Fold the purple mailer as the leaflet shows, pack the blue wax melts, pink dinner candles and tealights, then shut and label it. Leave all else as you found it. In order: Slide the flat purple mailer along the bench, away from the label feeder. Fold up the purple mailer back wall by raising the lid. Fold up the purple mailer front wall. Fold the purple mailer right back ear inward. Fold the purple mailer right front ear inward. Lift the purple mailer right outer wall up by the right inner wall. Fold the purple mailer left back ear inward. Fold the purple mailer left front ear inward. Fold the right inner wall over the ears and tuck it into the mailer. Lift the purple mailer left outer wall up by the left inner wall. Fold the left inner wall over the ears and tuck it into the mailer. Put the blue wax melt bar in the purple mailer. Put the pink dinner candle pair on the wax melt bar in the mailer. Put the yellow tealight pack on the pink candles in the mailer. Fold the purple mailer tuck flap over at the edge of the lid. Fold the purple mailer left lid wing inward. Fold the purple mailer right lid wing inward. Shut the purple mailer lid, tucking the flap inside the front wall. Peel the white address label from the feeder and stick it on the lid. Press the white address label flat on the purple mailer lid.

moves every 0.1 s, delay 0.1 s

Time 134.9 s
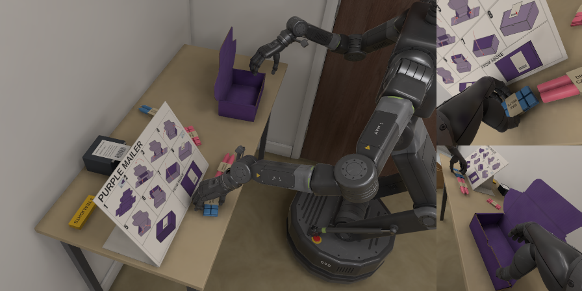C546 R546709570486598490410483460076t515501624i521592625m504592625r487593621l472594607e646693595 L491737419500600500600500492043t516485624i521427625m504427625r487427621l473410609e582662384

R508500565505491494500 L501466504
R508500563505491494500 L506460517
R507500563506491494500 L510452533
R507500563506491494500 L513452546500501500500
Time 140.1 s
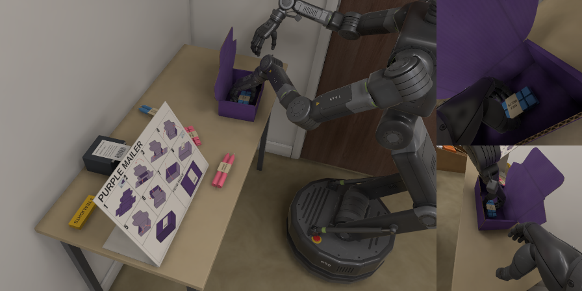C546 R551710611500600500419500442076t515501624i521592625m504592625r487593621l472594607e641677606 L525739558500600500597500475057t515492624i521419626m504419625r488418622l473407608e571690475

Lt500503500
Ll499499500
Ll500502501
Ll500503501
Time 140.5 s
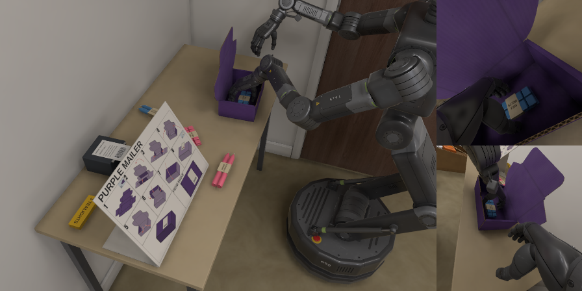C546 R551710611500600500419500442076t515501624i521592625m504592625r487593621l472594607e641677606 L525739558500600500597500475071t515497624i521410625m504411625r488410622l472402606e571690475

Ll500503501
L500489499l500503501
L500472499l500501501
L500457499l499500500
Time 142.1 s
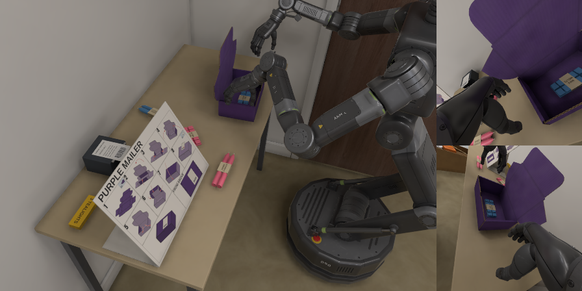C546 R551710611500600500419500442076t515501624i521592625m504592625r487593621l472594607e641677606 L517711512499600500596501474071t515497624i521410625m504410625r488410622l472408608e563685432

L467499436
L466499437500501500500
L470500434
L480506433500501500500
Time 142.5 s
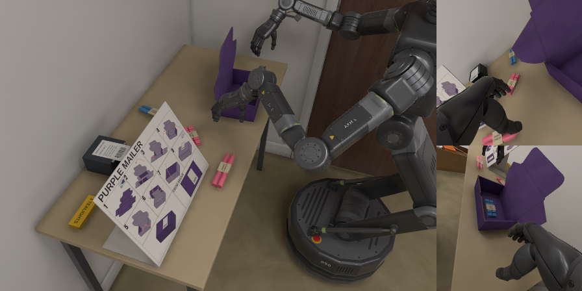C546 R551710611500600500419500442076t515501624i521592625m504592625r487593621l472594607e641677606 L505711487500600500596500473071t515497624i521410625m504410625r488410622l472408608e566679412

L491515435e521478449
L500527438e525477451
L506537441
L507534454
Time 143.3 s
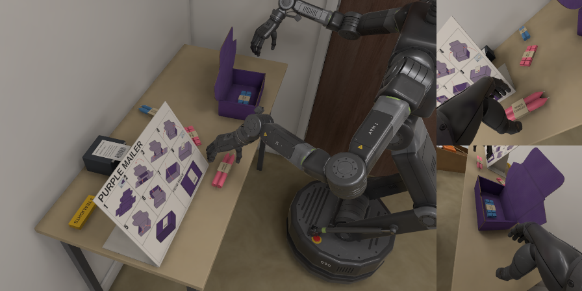C546 R551710611500600500418500442076t515501624i521592625m504592625r487593621l472594607e641677606 L504725457500600500596500471071t515497624i521410625m504410625r488410622l472408608e578668390

L502499501
hold
L501508499500499500500t500495500i500505500m500505500r500505500l500508501
L499525495500498500500
L499536494500498500500t500495500m500505500r500505500l500507501
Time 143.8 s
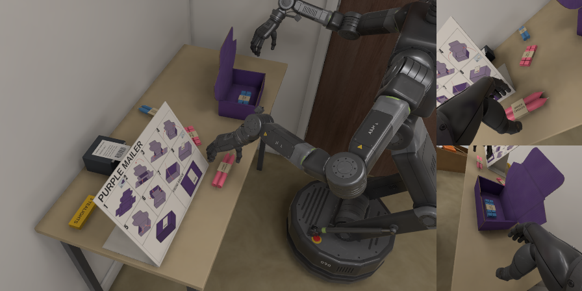C546 R551710611500600500419500442076t515501624i521592625m504592625r487593621l472594607e641677606 L504727457500600500596500472067t515494624i521413625m504413625r488412622l472413609e579670390

L499536495t500496500i500505500m500505500r500505500l500505500
L501524499t500496500i500505500m500505500r500505500l500505500
L501512500t500496500i500505500m500505500r499505500l500504500
Lt500496500i500505500m500505500r499505500l500505500
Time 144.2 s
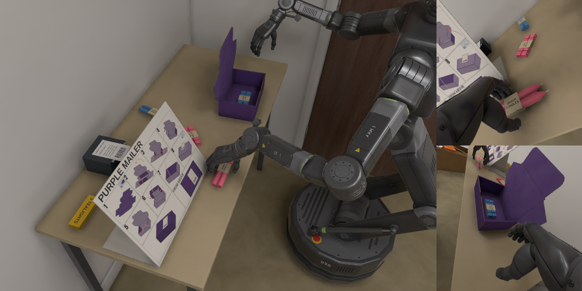C546 R551710611500600500419500442076t515501624i521592625m504592625r487593621l472594607e641677606 L503740455500600500596500473056t515489624i521419625m504419625r488419622l472420609e580675392

Lt500496500i500505500m500505500r500505500l500505500
Lt500496500i500505500m500505500r500505500l500505500
Lt500496500i500505500m500505500r500505500l500505500
Lt500496500i500505500m500505500r500505500l500505500
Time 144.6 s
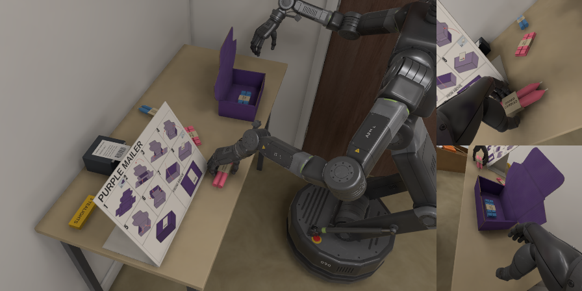C546 R551710611500600500419500442076t515501624i521592625m504592625r487593621l472594607e641677606 L503740455500600500596500473045t515485624i521424626m504424625r487424622l472426609e580675392

Lt500495500i500505500m500505500r500505500l500505500
Lt500495500i500505500m500505500r500505500l500505500
Lt499500500i500506500m501500500r500505500l500505500
Lt500495499i500502499m500500499l500501500
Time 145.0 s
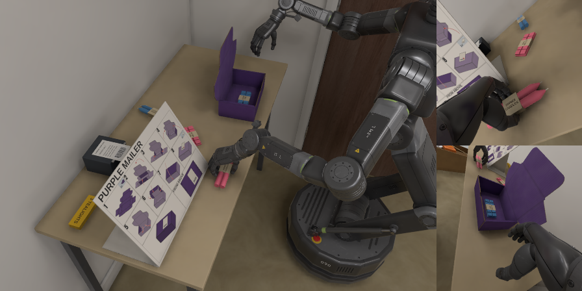C546 R551710611500600500419500442076t515501624i521592625m504592625r487593621l472594607e641677606 L503740455500600500596500473038t515482625i521429626m504429625r487430622l472432609e580675392

Lt500488498i500504499m500502499r500501500
Lt501481496i500506498m500504499r500502499
Li500508498
Lt500483497i500509498m500505499l500501500
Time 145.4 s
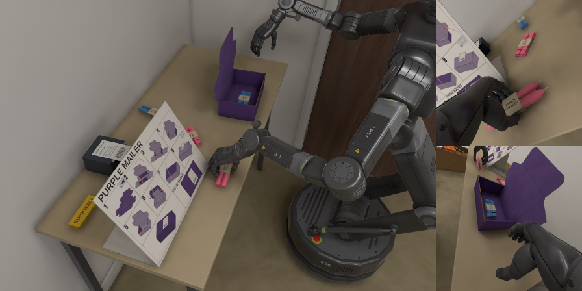C546 R551710611500600500419500442076t515501624i521592625m504592625r487593621l472594607e641677606 L503740455500600500596500473036t516481624i521429625m504429625r487431622l472432609e580675392

hold
hold
Lr501502500
hold
L502498502
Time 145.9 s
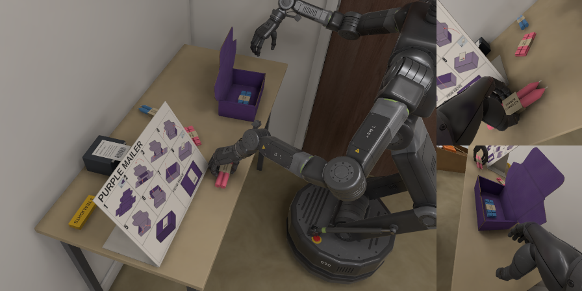C546 R551710611500600500419500442076t515501624i521592625m504592625r487593621l472594607e641677606 L503740455500600500596500473036t516480624i521430625m504429625r488430622l472433609e580675392

hold
hold
hold
L501488500
L501477500
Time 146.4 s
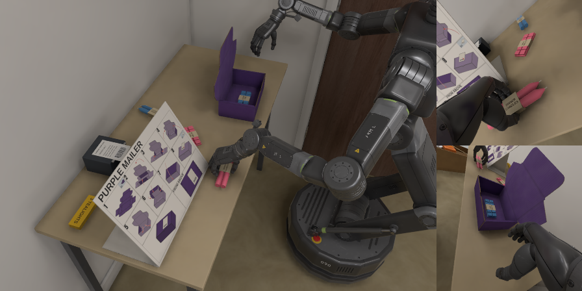C546 R551710611500600500419500442076t515501624i521592625m504592625r487593621l472594607e641677606 L504740456500600500596500473036t516480624i521429625m504429625r488430622l472433609e580675392

L501468500
L501466503
L497460517
L493454534
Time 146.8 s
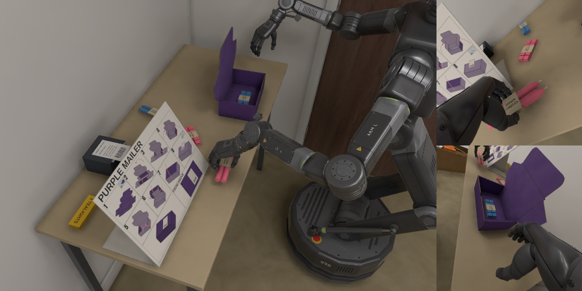C546 R551710611500600500419500442076t515501624i521592625m504592625r487593621l472594607e641677606 L503729456500600500596500473036t516480624i521429625m504429625r488430622l472433609e578670391

L494453548500500500500
L498459553
L506472558
L514485562500499500500
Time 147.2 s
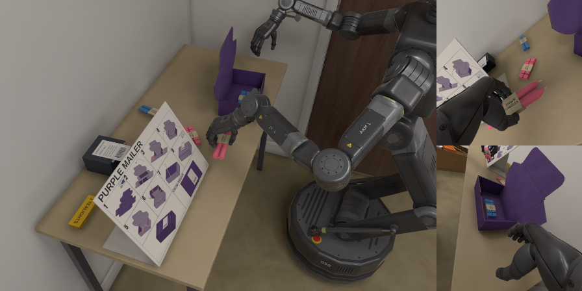C546 R551710611500600500419500442076t515501624i521592625m504592625r487593621l472594607e641677606 L501713473500600500596500474036t516480624i521429625m504429625r488430622l472433609e569675404

L522494565
L527497565e486518550
L532498563e489515549
L534498562e492514550
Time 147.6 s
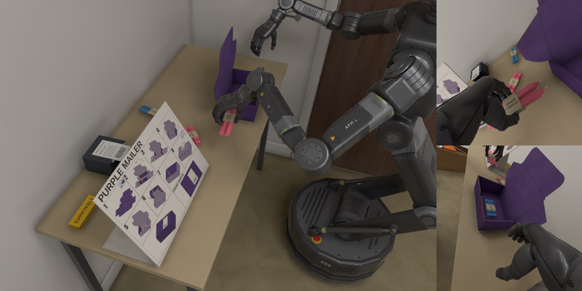C546 R551710611500600500419500442076t515501624i521592625m504592625r487593621l472594607e641677606 L509711497500600500597500475036t516480624i521429625m504429625r488430622l472433609e564683423

L530499562e494513555
L524499564e495509559
L517499566t498484497r500503499e496504563
L513498568e498499565
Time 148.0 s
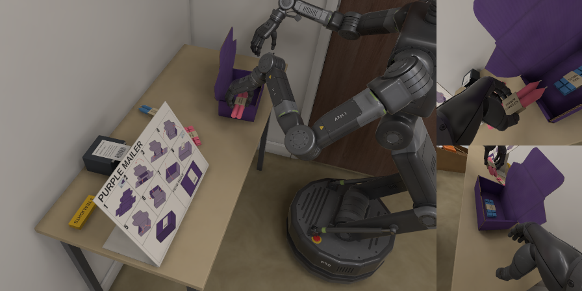C546 R551710611500600500419500442076t515501624i521592625m504592625r487593621l472594607e641677606 L519711521500600500597500475036t516480624i521429625m504429625r488430622l472433609e562686445

L511499568e501495566
L510502568e505492564
L510508561e509492558
L508516551e511495547
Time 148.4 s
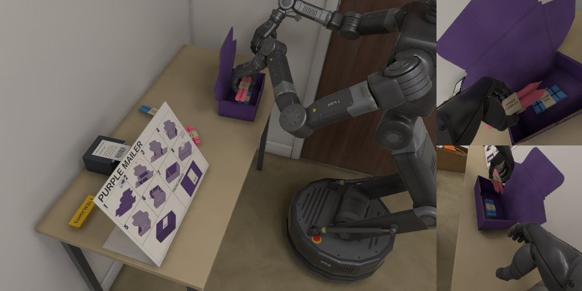C546 R551710611500600500419500442076t515501624i521592625m504592625r487593621l472594607e641677606 L523712547500600499597500474036t515481624i521430625m504429625r488430622l472433609e563684468

L505530531e512503528
L502542514501499500500e512510512
L500545501t500483496
L500540498
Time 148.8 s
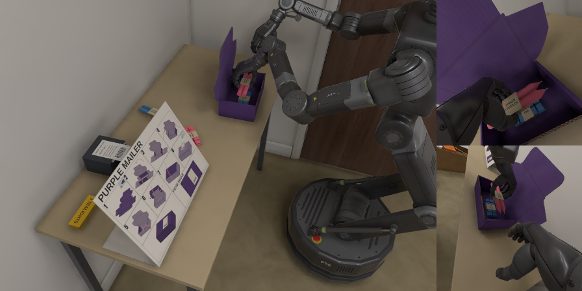C546 R551710611500600500419500442076t515501624i521592625m504592625r487593621l472594607e641677606 L525723559500600499597500475036t515481624i521430625m504429625r488430622l472433609e568686476

L500529498
L501521498
L501510498
hold
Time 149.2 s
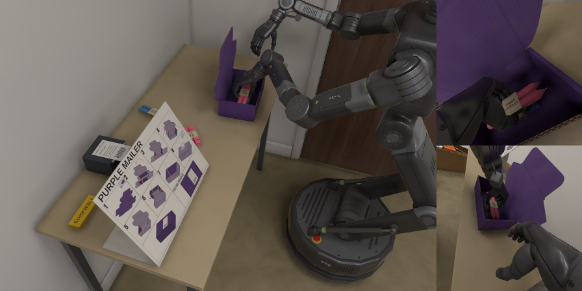C546 R551710611500600500419500442076t515501624i521592625m504592625r487593621l472594607e641677606 L525735559500600500597500475036t515480624i521430625m504429625r488430622l472433609e570689476

L500499498
hold
hold
Lt501484497i499509498m501505498
hold
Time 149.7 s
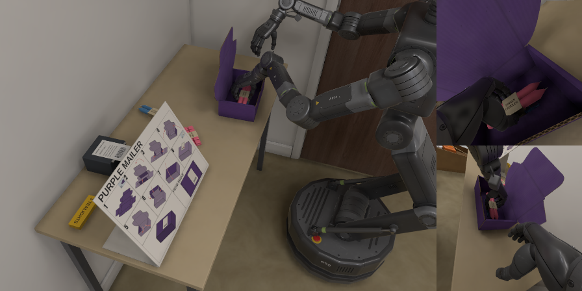C546 R551710611500600500419500442076t515501624i521592625m504592625r487593621l472594607e641677606 L525735559500600500597500475036t515481624i521430625m504429625r488430622l472433609e570689475

L500499498
hold
hold
R500476498t500495500i500505500m500505500r500505500l500504498 Lt500492499i500504500m500502500r500501500
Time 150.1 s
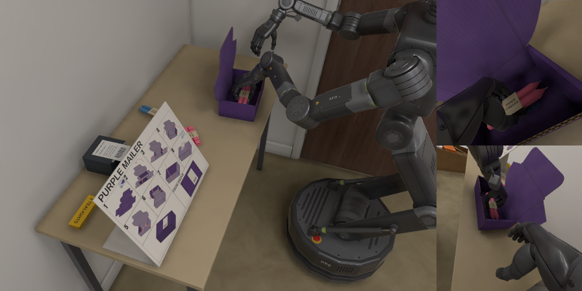C546 R551710611500600500419500442076t515501624i521592625m504592625r487593621l472594607e641677606 L525735559500600500597500475036t516481624i521430625m504430625r488431622l472433609e570689475

R501454498t500489500i500508501m500511500r500509500l500508496 Lt499500500i500501500m500501500r500500501
R500436499t500487499i500512499m500513500r500512500 Lt500501500i500499500m500499500r500499500l500499500
R501438499r500509500l500507497 L500496498t500501500i500498500m500498500r500498500l500498500
R500438499i500504499l499506497 L500483498t500501500i500497500m500497500r500497499l500497500
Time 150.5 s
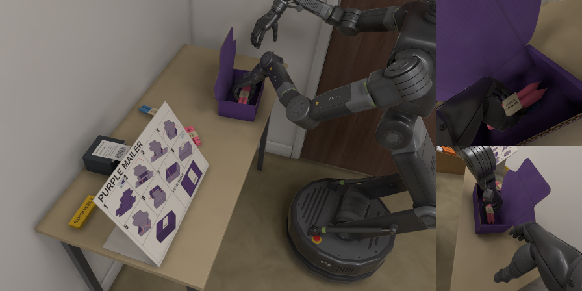C546 R551694611500600500419500442096t515489624i521603625m504604626r487604622l473600605e638669609 L525735559500600500597500475039t515483625i521429626m504429625r487430622l472433609e570689475

R501438499 L500468499t500502500i500497500m500497500r500497500l500496500
R501437498 L500458499t500507500i500491500m500492500r500489500l500488500
R501437498 L501457499t500509500i500489500m500489500r500487500l500483500
R500437498 L501457499t500507500e489484503
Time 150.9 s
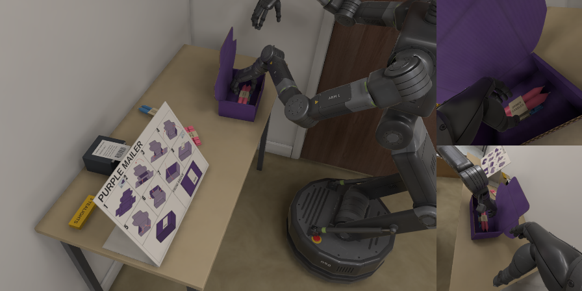C546 R551671611500600500418500442096t515488623i521605624m504606626r487607622l472605602e633658611 L525724558500600500597500475050t515487625i521422626m504422625r487422622l472424610e567686475

R500441498 L504458498500501500500
R501460498 L517462490499505500500t500501500l501497500
R501482499 L534467481499509500500
L546470475500511500500e495506476
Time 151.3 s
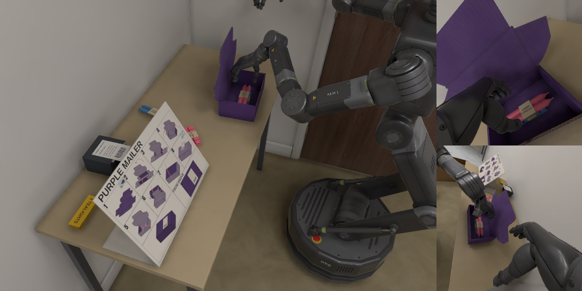C546 R551653611500600500419500442096t515488623i521606624m504606626r487607622l472605602e630648610 L528709557500600500596500472061t515492625i521416626m504416625r487415622l472412609e564683473

L549470475500512500500e489497475
L549471475500512500500e488493478
R500499498 L546473476499512499500l499499499
L531482483500508499500
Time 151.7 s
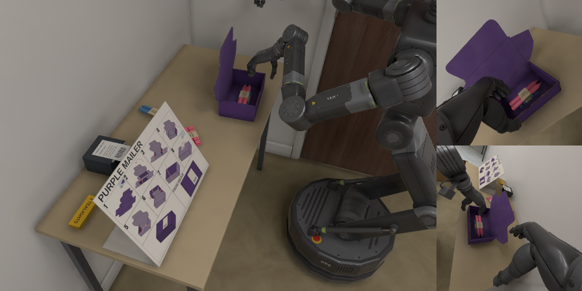C546 R551653611500600500419500442096t515488623i521606624m504606626r487607622l472605602e629647610 L546698548499600500591501458062t515492625i521416626m504415625r487415622l473412610e561682464

L514491491l500500499
Ll500501500
hold
hold
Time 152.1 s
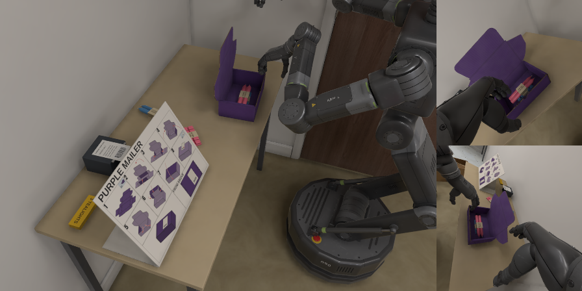C546 R551653611500600500419500442096t515488623i521606624m504606626r487607622l472605602e629647610 L552695545499600500588500453062t515492625i521416626m504415625r487415622l472412609e561683463

L501499499
hold
R502498498 L502499499
hold
hold
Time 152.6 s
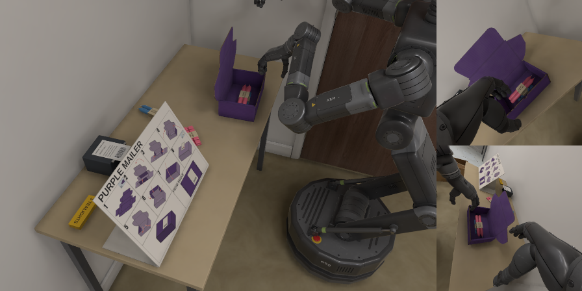C546 R551653611500600500419500442096t515488623i521606624m504606626r487607622l472605602e629648610 L552695545500600500588500453062t515492625i521416626m504415625r487415622l472413609e561683463

hold
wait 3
Re505494505
Re511488510
Re514482513
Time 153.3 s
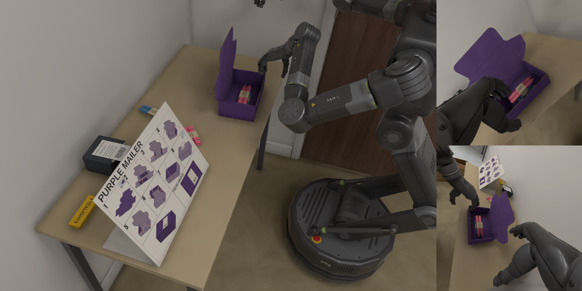C546 R551653611500600500419500442096t515488623i521606624m504606626r487607622l472605602e631646612 L552695545500600500588500453062t515492625i521416626m504415625r487415622l472413609e561683463

Re515481512
Re514479511
Re514478510
Re512477508
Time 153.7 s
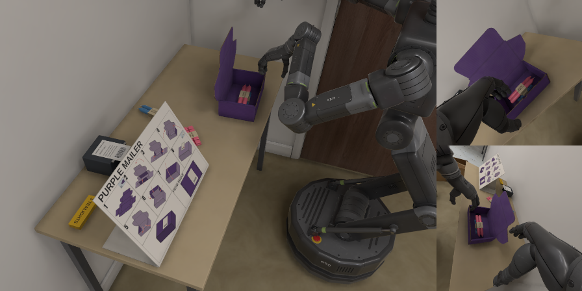C546 R551653611500600500419500442096t515488623i521606624m504606626r487607622l472605602e637638616 L552695545500600500588500453062t515492625i521416626m504415625r487415622l472413609e561683464

Re511479506 L500499499
Re510477505
Re509477503 Le500500501
Re508477502 Le500499500
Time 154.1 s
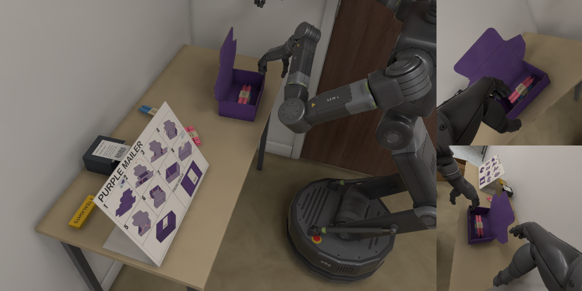C546 R551653611500600500419500442096t515488623i521606624m504606626r487607622l472605602e641630619 L552696545500600500588500453062t515492625i521416626m504415625r487415622l472413609e561683464

R500497498e507476500
Re506476499
Re505477498
Re504477497
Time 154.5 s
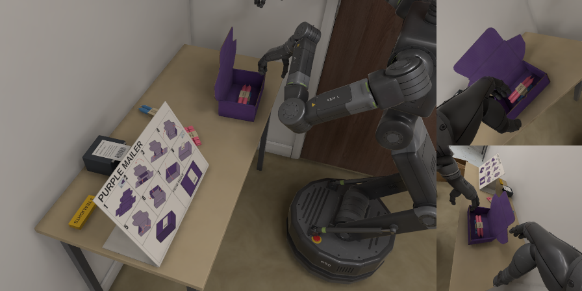C546 R551653611500600500419500442096t515488623i521606624m504606626r487607622l472605602e644620618 L552695545500600500588500453062t515492625i521416626m504415625r487415622l472413609e561683464

Re504478496
Re503476494
Re501477493
Re500477492
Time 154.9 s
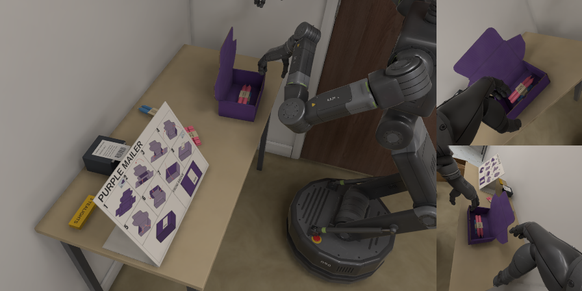C546 R551653611500600500418500442096t515488623i521606624m504606626r487607622l472605602e645612617 L552695545500600500588500453062t515492625i521416626m504415625r487415622l472413609e561683464

Re499480492
Re499484493
hold
hold
